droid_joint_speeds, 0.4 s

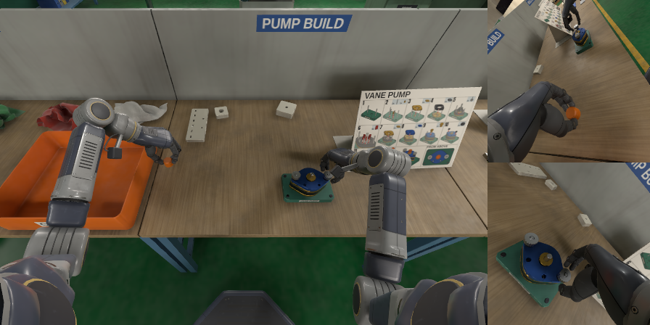R joints 42 20 -28 92 27 -76 -28, 516 -289 98, 1 0 -100, 96 27 0, 36, tips 15 21 124, 24 72 126, 6 73 125, -10 40 66, -22 39 60. L joints 44 47 -44 72 66 -92 -65, 533 244 154, 1 0 -100, -34 94 0, 20, tips 15 -28 124, 24 -63 125, 6 -62 125, -10 -43 56, -22 -42 51. Torso joints 653. Base. Head 0 53. Camera 108 0 706, 60 0 -80, 0 -100 0

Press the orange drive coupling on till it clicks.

[-0.01, -0.01, 0.00, 0.01, -0.02, 0.00, 0.02, 0.77, 0.000, 0.004, 0.000, 0.000, -0.018, 0.000, 0.000, -0.015, 0.000, 0.000, 0.000, 0.000, 0.000, 0.000, 0.000, 0.00, 0.00, 0.00, 0.00, 0.00, 0.00, 0.00, 0.94, 0.000, 0.000, 0.000, 0.000, 0.000, 0.000, 0.000, 0.000, 0.000, 0.000, 0.000, 0.000, 0.000, 0.000, 0.000, 0.000, 0.000, 0.000, 0.000, 0.00, 0.00]
